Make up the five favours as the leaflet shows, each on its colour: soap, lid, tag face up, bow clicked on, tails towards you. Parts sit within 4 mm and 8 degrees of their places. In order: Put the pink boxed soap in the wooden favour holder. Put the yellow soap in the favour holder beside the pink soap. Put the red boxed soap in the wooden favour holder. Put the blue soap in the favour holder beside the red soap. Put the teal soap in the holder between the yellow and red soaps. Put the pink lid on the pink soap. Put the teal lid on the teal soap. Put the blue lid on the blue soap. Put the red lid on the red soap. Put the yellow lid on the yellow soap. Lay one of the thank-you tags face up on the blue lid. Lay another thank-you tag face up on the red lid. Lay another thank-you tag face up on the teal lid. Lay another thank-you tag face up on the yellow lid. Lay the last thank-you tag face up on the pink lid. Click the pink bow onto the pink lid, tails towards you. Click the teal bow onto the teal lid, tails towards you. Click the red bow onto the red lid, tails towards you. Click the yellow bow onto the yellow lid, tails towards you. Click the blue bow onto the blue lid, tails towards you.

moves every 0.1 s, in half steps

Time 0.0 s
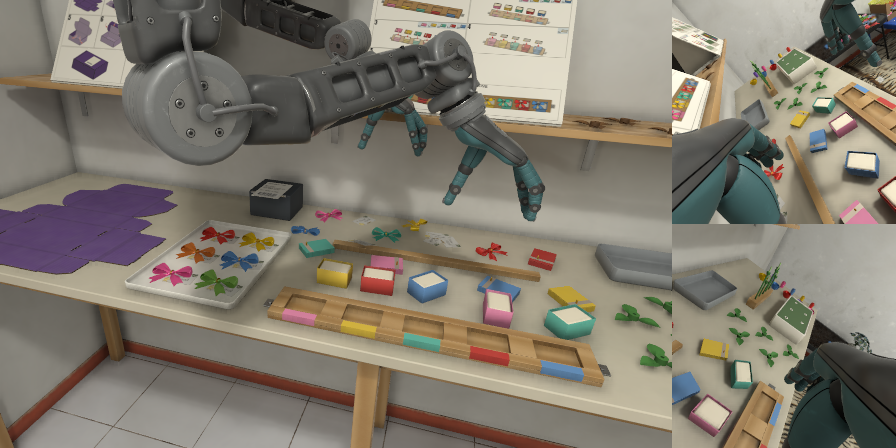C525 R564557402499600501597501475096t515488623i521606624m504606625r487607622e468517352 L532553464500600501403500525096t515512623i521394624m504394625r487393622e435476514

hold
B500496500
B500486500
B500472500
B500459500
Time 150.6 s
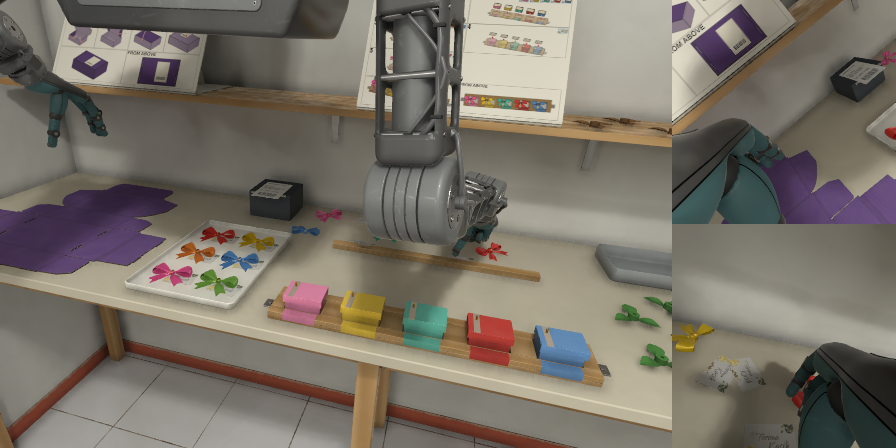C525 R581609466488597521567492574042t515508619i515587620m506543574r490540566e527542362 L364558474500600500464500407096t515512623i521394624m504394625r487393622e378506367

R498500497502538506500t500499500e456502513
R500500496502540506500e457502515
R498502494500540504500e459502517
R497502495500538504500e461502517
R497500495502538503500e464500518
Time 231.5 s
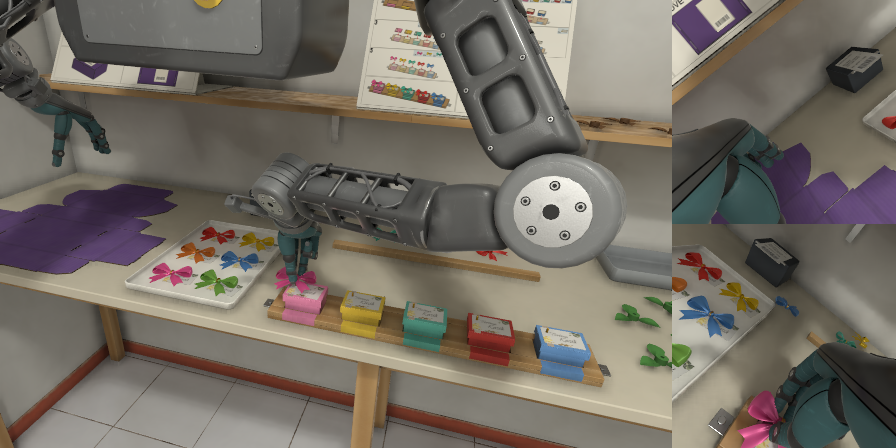C525 R488600414500600493520507598007t515537625i524562625m506558625r489543555e556534340 L364568474500600500464500407096t515512623i521394624m504394625r487393622e378516367

R501512502
R501508502
hold
hold
R500504500
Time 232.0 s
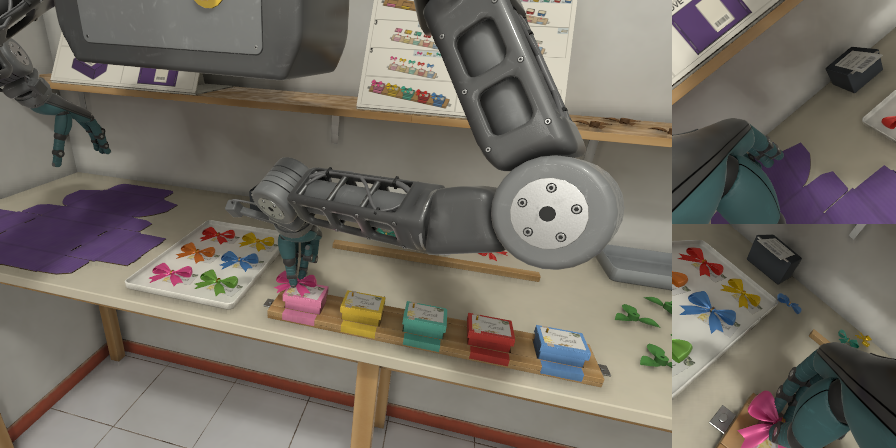C525 R488602414500600492520508598007t515537625i524562625m506558625r489543555e556535340 L364568474500600500464500407096t515512623i521394624m504394625r487393622e378516367

R500508500
R500510500
R500512500
R500514500t501517494i499492497m500492496
R502516499
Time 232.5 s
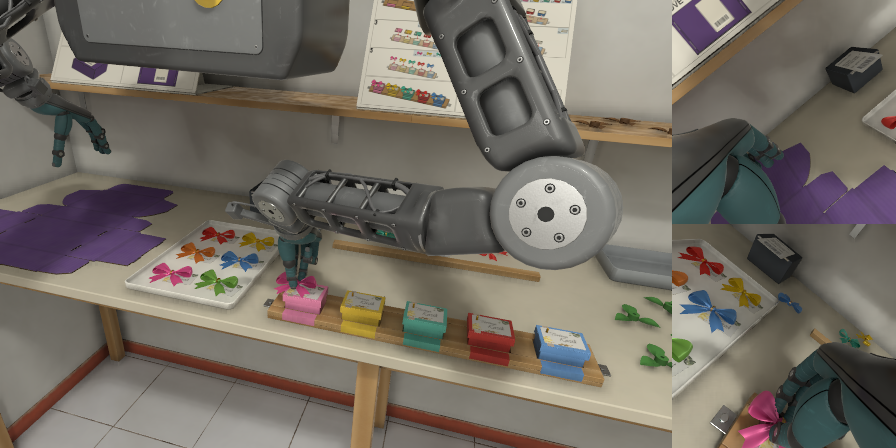C525 R488603414500600493520507598007t515537625i524561625m506558625r489543555e556535340 L364568474500600500463500407096t515512623i521394624m504394625r487393622e378516367

R501516497
R501516497t502519493i499493498
hold
hold
R501512497
R501508497
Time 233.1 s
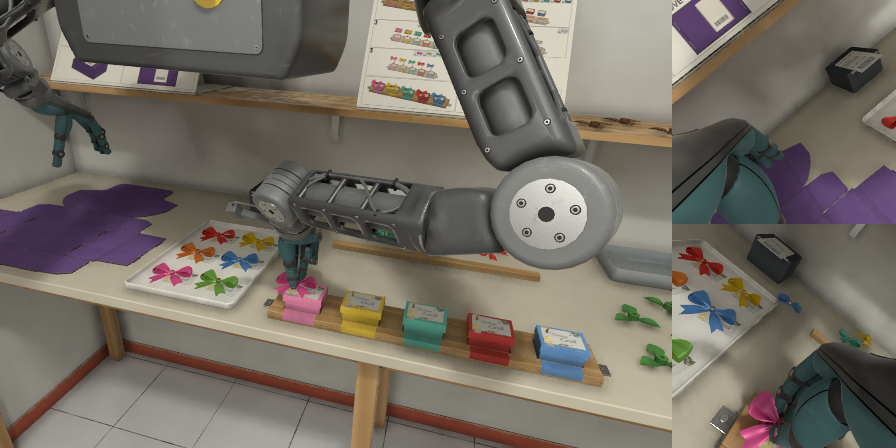C525 R488603414499600493520507598007t515537625i524561625m506558625r489543555e556535340 L364568474500600500464500407096t515512623i521394624m504394625r487393622e378516367

R501502497
R501498497
R500494500
R500492500
hold
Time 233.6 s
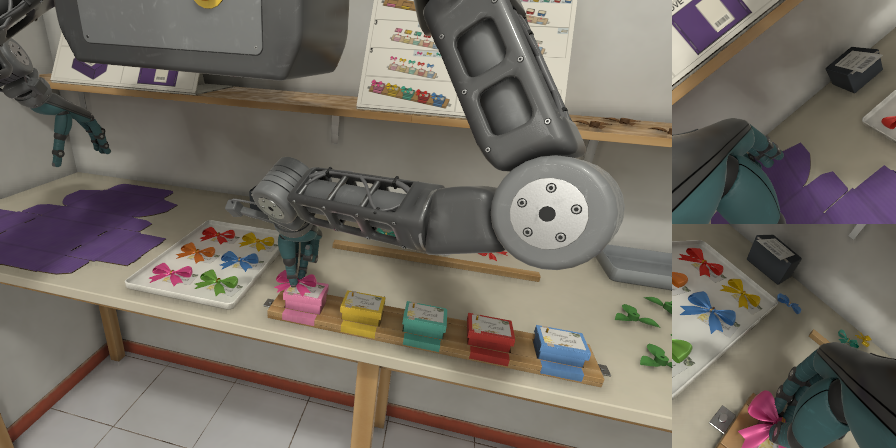C525 R488602414500600492520508598007t515537624i524561625m507558625r489543555e556535340 L364568474500600500463500407096t515512623i521394624m504394625r487393622e378516367

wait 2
R500506500
R500512500t501514495i499494498m499493497
Rt500505498i500498499m500498499
Rt500499500i500501500m500501500
Rt500497500i500504500m500503500
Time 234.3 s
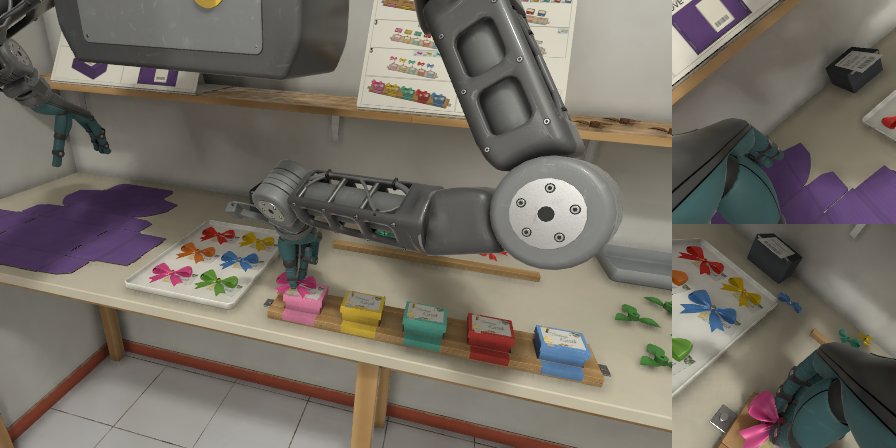C525 R488603414500600492520508598008t515537624i524562625m506559625r489543555e556535340 L364568474500600500463500407096t515512623i521394624m504394625r487393622e378516367

Rt500495500i500505500m500505500
Rt500485500i500513500m500513500r500498504
Rt501483500i500515501m500514500r501497506
Rt501483500m500509501r501497507
Rt500495500i500499501m500504501r500499506
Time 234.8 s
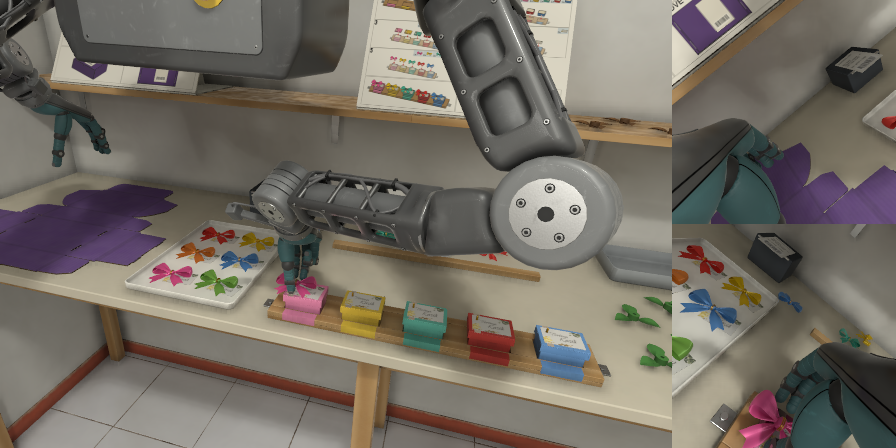C525 R488603414500600492520508598040t515520624i524577625m507573625r490540561e556535340 L364568474500600500464500407096t515512623i521394624m504394625r487393622e378516367

Rt500502500i500493500m500498500r500500505
Rt500505500m500497500
hold
hold
hold
R500498500
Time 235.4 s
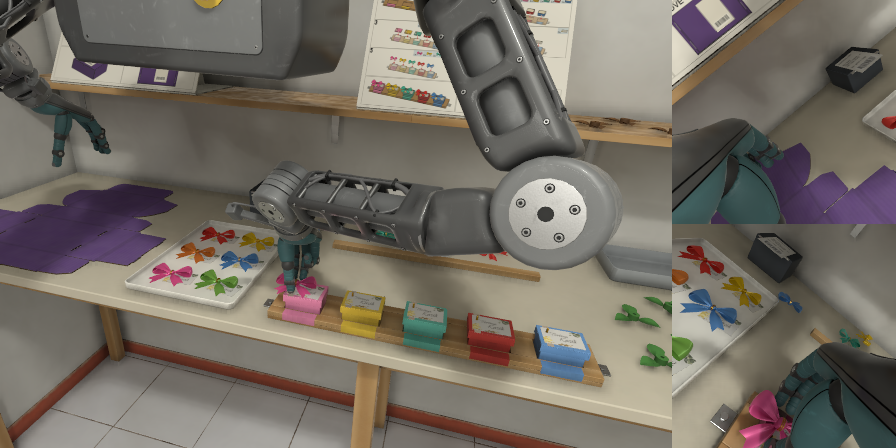C525 R488603414500600492520508598032t515523624i524570625m507571625r490540566e556535340 L364568474500600500463500407096t515512623i521394624m504394625r487393622e378516367

R501484502
R504468507t500499500i500501500m500501500e512498504
R518468524
R534480550503498501500
R548494572i500501500m500501500
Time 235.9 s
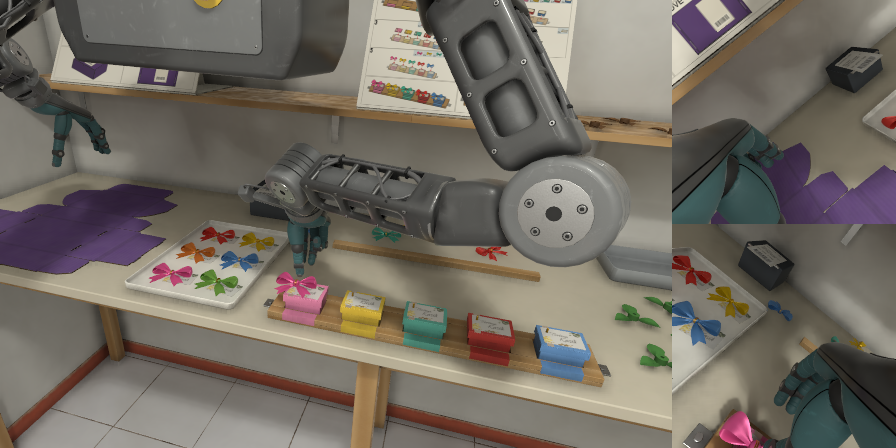C525 R493597421500600493519507598034t515522624i524571625m507571625r490540566e559535342 L364568474500600500463500407096t515512623i521394624m504394625r487393622e378516367

R558502584
R561508589502500499500
R562510591502498499500e530510552
R562508591503498501500e531508553
R562508591e528506551
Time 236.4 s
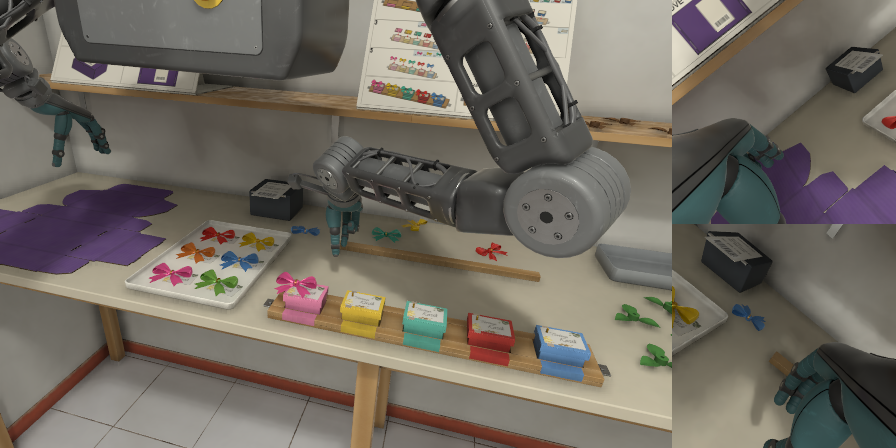C525 R509600445500600495518505598035t515522624i524572625m507572626r490540566e566538355 L364568474500600500464500407096t515512623i521394624m504394625r487393622e378516367

R561508589503500501500e523506552
R562508591504498500500
R562510591
R561510589
R561512589503500501500
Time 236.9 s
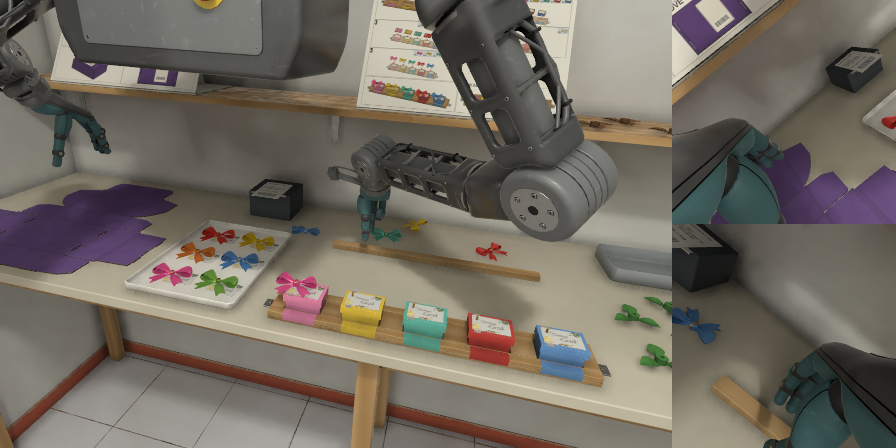C525 R524602467500600497516503599035t515522624i524572625m507572626r490540566e571539369 L364568474500600500463500407096t515512623i521394624m504394625r487393622e378516367

R561516589
R559518586503498501500e510498557
R555516579504498500500e509496556
R547514567
R538514552
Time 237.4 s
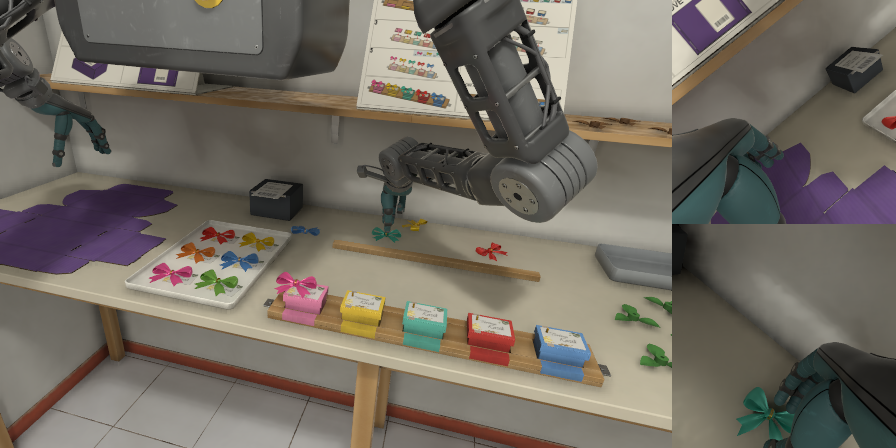C525 R540607490500600499515501599035t515522624i524572625m507572626r490540566e573539383 L364568474500600500464500407096t515512623i521394624m504394625r487393622e378516367

R525508539
R518506524
R509502511
hold
R500500500
hold
R497502499
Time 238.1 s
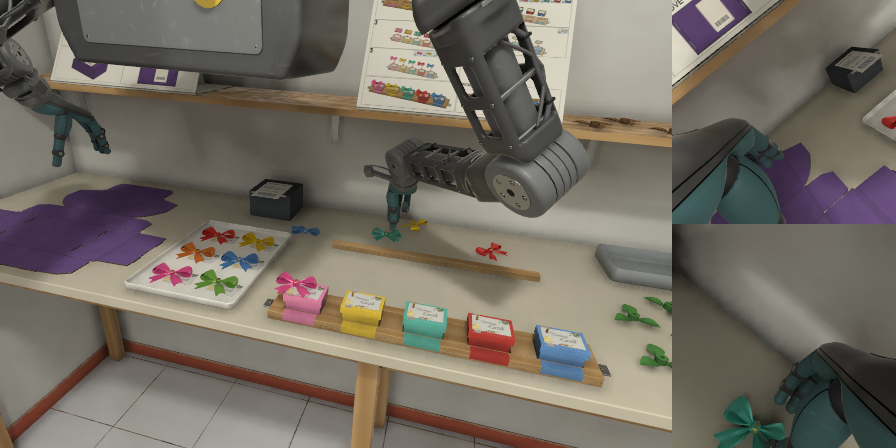C525 R543608494500600499515501599035t515522624i524572625m507572626r490540566e572539388 L364568474500600500464500407096t515512623i521394624m504394625r487393622e378516367

R488506500
R481512503
R483522503502498499500
R489530502
R496526500
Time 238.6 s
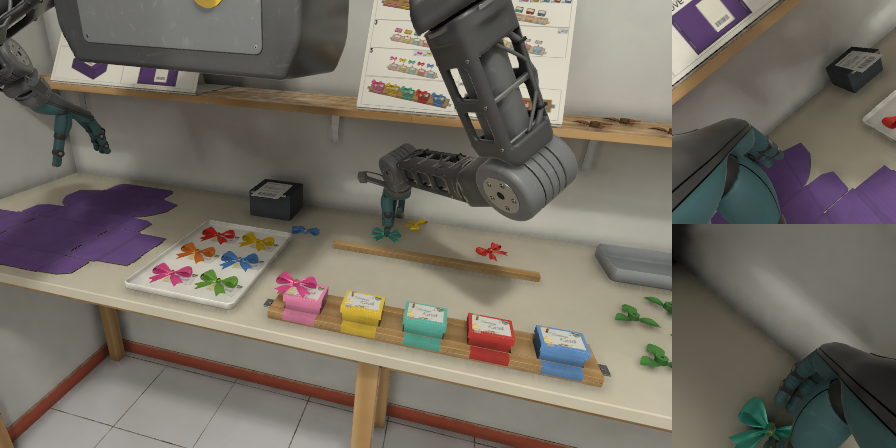C525 R540612495500600500515500599035t515522624i524572625m507572626r490540566e569542389 L364568474500600500463500407096t515512623i521394624m504394625r487393622e378516367

R499520498
hold
R500504500
hold
Rt500504500i500495500m500494500
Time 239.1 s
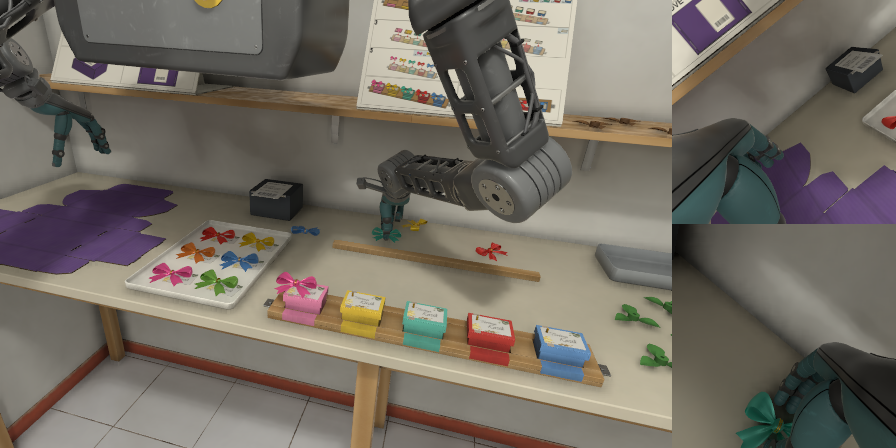C525 R539615495500600500515500599035t515522624i524572625m507572626r490540566e568542389 L364568474500600500463500407096t515512623i521394624m504394625r487393622e378516367

hold
Ri500495500
Rt500504500i500495500m500494500
Rt500504500i500495500m500494500
Ri500495500m500494500
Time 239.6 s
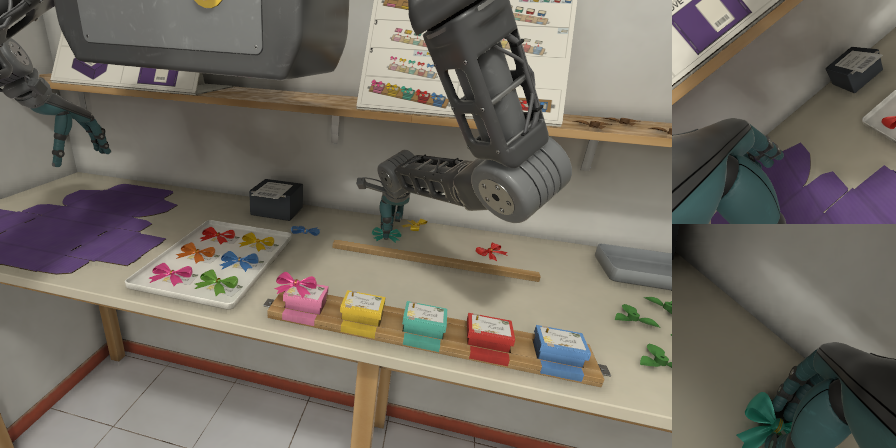C525 R539615495500600500515500599020t515527624i524564626m507562626r490540566e568542389 L364568474500600500463500407096t515512623i521394624m504394625r487393622e378516367

Rt500504500i500495500m500494500
Rt500504500i500495500m500494500
Rt500505500i500494500m500494500
Rt500505500i500494500m500498500
Rt499506500i500499500m500500499
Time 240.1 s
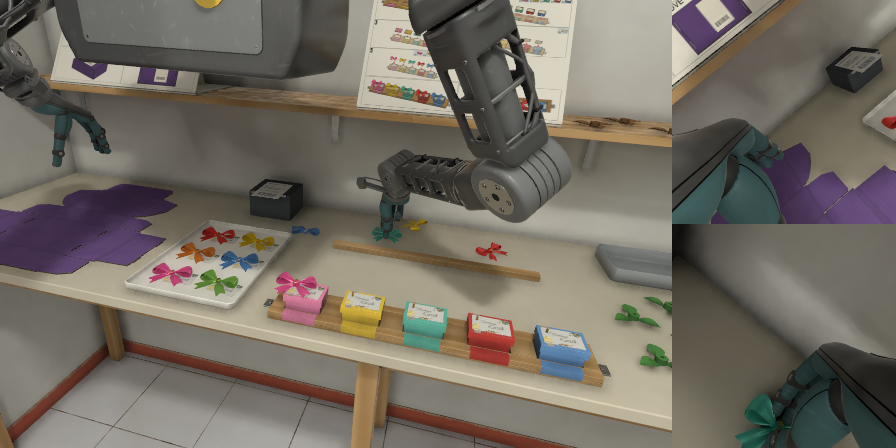C525 R539615495500600500515500599012t516530625i524558626m507556626r490540566e568542389 L364568474500600500464500407096t515512623i521394624m504394625r487393622e378516367

Rt499507499
Rt500508499
Rt500508499
Rt500508499
Rt500509499
Rt500509499
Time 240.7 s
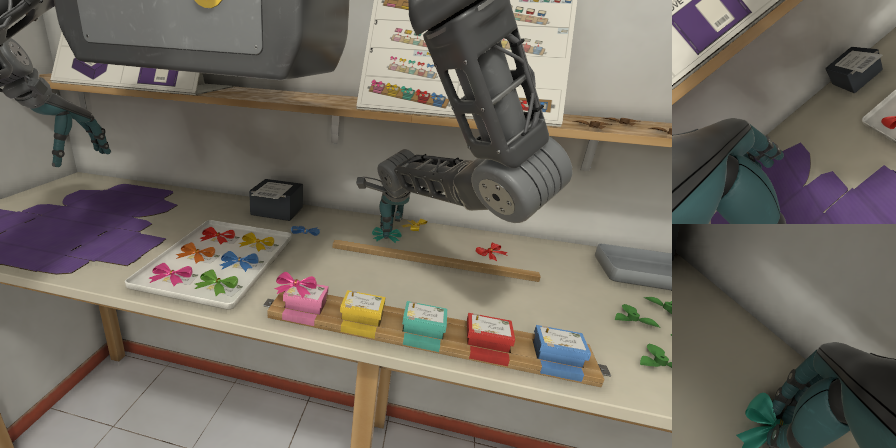C525 R539615495500600500515500599011t515533626i524560626m507559626r490540566e568542389 L364568474500600500463500407096t515512623i521394624m504394625r487393622e378516367

Rt500510499
Rt501511496i499493498m499495498
Rt501517494i498490497m499492497r500500497
Rt502522491i498488496m499490495
Rr500500497
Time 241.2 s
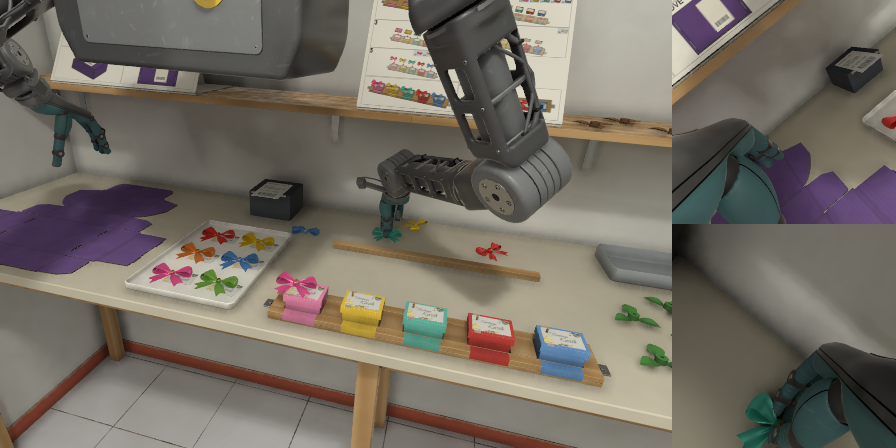C525 R539615495500600500515500599008t515535625i524559626m506558626r490540564e568542389 L364568474500600500464500407096t515512623i521394624m504394625r487393622e378516367

Rr500500497
Rm499491496
Rt502520493r500500497
hold
Rr500501497
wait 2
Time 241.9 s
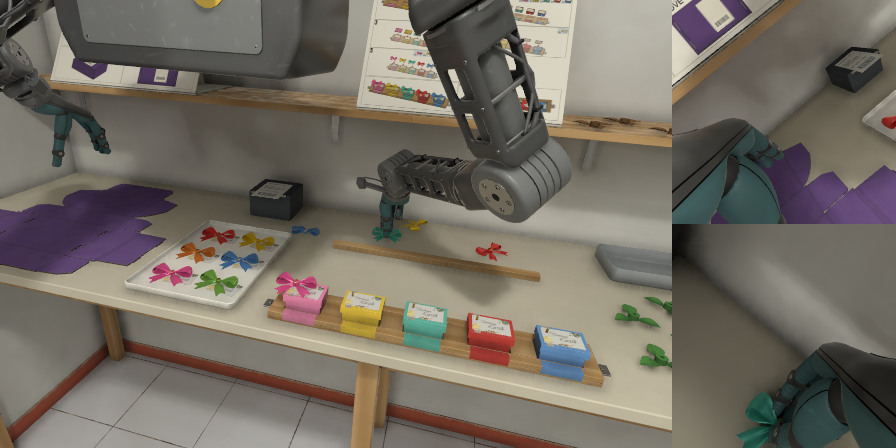C525 R539615495500600500515500599007t515536625i524559626m506558625r490541558e568542389 L364568474500600500463500407096t515512623i521394624m504394625r487393622e378516367

Rr500501498
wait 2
R501496497
R501482490
R502470473500502500500
R502468451
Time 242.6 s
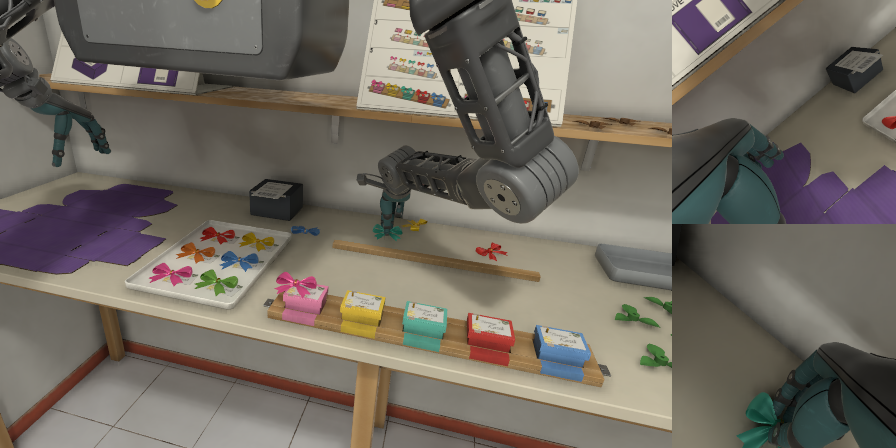C525 R539611492500600500515500599007t515536625i524558626m506558625r490542556e570541386 L364568474500600500464500407096t515512623i521394624m504394625r487393622e378516367

R501472431500502500500
R501478412500504500500e531472429
R502480402
R501482397498502501500
R501484397498504501500
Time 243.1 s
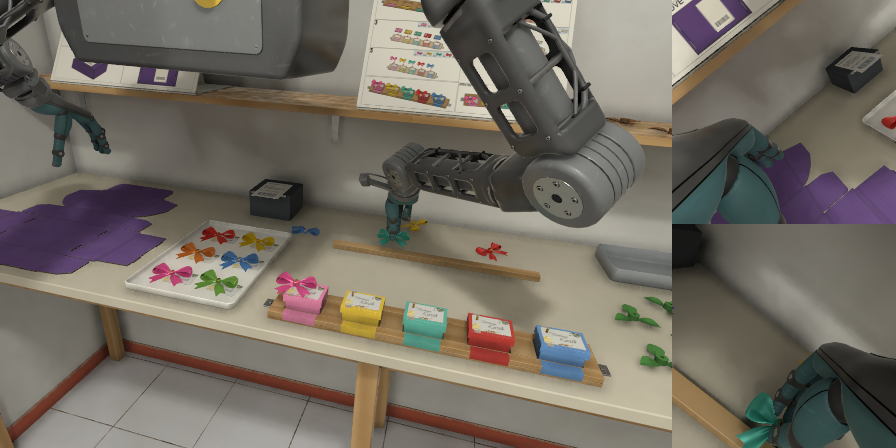C525 R540605472500600500518500598007t515536625i524558626m506558625r490542556e577533367 L364568474500600500463500407096t515512623i521394624m504394625r487393622e378516367

R501486397500504500500
R500486396500504500500
R501484397
R501484397500504500500e532424446
R501486397
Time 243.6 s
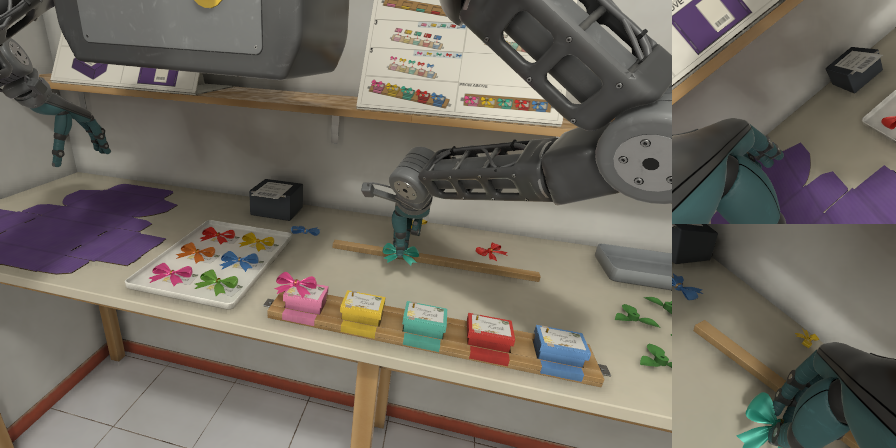C525 R540600441500600500522500598007t515536625i524558626m506558625r490542556e584517349 L364568474500600500463500407096t515512623i521394624m504394625r487393622e378516367

R502490395500504500500
R502490395
R501492397498504501500
R501494405
R501498416500502500500
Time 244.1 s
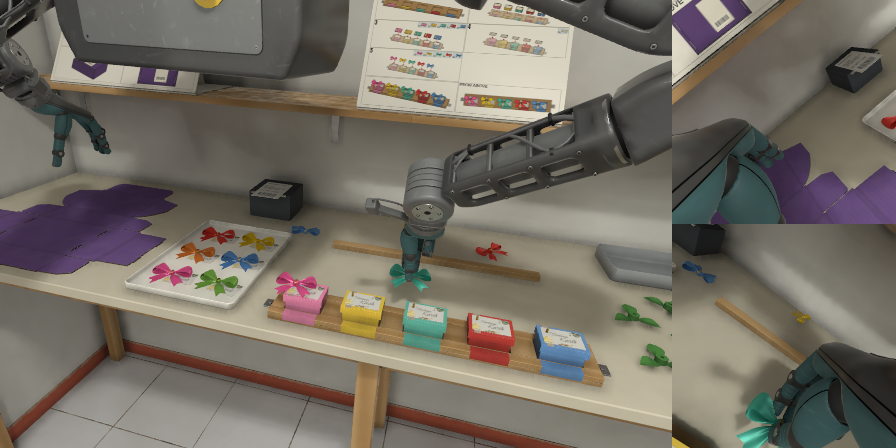C525 R540598414500600500525500597007t515536625i524558626m506558625r490542556e592495343 L364568474500600500463500407096t515512623i521394624m504394625r487393622e378516367

R501500431500502500500
R500502448e514476515
R501504464e510486512
R502502480e504496510
hold
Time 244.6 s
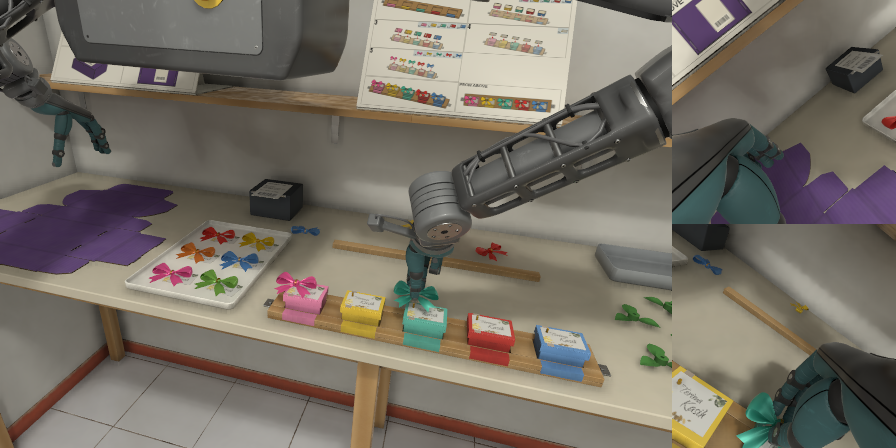C525 R541598401500600500525500597007t515536625i524558626m506558625r490542556e595489346 L364568474500600500463500407096t515512623i521394624m504394625r487393622e378516367

R501500497
hold
hold
R500506500493506497500
R498512501488508496500
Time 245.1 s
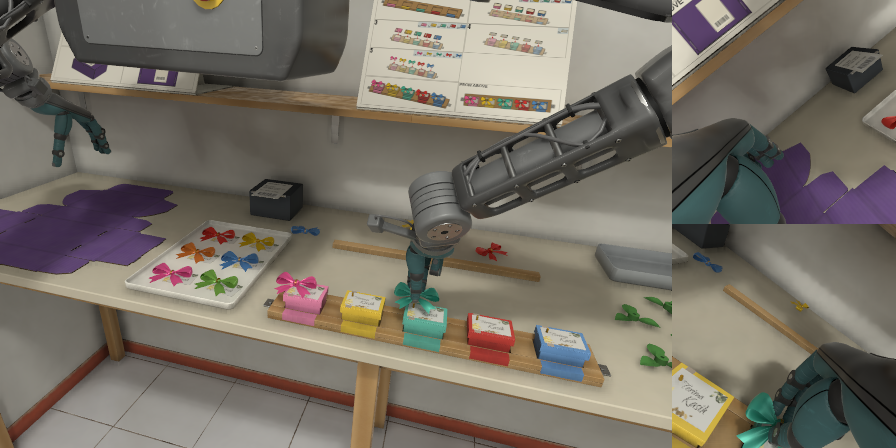C525 R541598401500600498527502596007t515536625i524558626m506558625r490542556e595490346 L364568474500600500463500407096t515512623i521394624m504394625r487393622e378516367

R497514502491506496500
R498512501493502497500
R499512498
R500512500
hold
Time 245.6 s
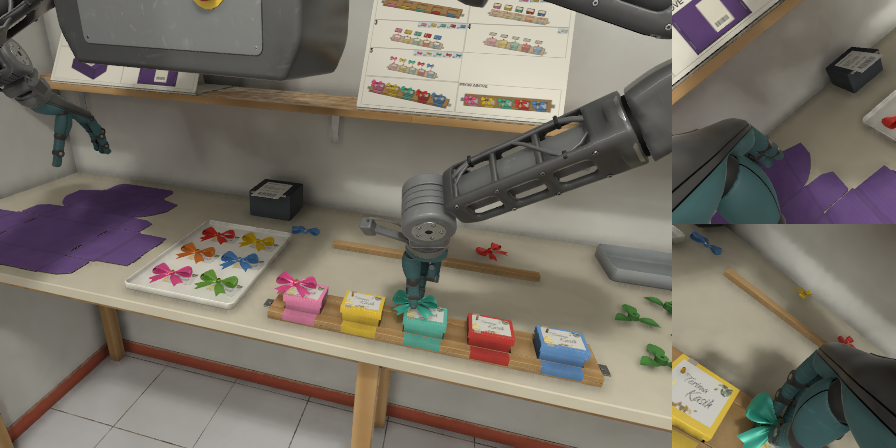C525 R540602401502600493529506595007t515536625i524558626m506558625r490542556e592494343 L364568474500600500464500407096t515512623i521394624m504394625r487393622e378516367

hold
hold
R500504500
R500508500
R500510500t501519493i498489496r500501500
